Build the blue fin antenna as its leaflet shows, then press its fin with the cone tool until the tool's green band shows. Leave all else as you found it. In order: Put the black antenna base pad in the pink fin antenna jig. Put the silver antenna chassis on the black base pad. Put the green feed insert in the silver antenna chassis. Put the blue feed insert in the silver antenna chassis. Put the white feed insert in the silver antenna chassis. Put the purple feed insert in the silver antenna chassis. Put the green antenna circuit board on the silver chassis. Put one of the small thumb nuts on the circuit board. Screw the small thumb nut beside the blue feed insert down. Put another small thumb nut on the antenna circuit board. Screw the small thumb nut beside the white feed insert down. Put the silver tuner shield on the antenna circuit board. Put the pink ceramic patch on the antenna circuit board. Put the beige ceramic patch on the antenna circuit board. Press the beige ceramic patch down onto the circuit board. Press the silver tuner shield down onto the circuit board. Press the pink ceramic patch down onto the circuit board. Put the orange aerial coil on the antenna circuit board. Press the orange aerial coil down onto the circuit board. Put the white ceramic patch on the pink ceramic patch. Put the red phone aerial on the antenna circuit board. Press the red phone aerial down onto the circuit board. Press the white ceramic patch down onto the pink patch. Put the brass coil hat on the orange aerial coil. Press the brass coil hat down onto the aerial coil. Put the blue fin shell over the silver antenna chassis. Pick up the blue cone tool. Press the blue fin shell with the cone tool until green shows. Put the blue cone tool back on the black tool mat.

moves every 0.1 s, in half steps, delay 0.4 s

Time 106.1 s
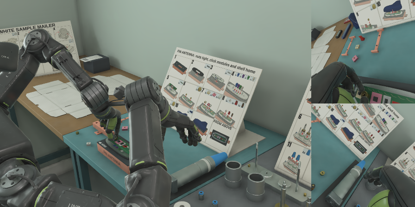C524 R503623457501600501569499573096t515488623i521606624m504606625r487607622l472604602e486609369 L456647520497600498463497407003t518467607i518442608m506456566r490459559l479460554e395572550

L502500499496596498500t501492496m500500499r500499499l500499499e442550552
L500498497496588498500
L500498497498584497500
L500498497498582497500
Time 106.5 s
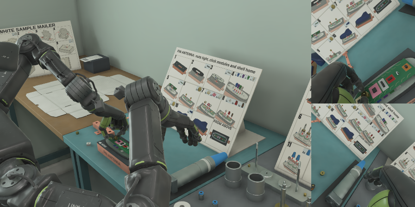C524 R503623457501600501569499573096t515488623i521606624m504606625r487607622l472604602e486609369 L457647520497600499409497460003t517467607i518442608m506455564r490458557l478459552e380581565

L502498496499582498500e507578527
L502498496499586498500e527592520
L500498497497592500500
L499498496497598500500
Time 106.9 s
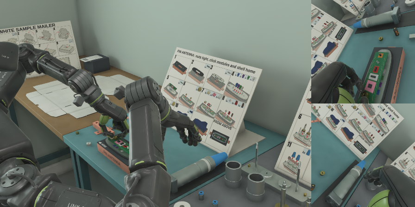C524 R503623457501600501569499573096t515488623i521606624m504606625r487607622l472604602e486609369 L457647520497600499403498524003t517467607i518442608m506455563r490458556l478458551e374592572

L498498494496602498500
L498498494496606498500e578530471
L496498495497606500500
L496498495499606498500
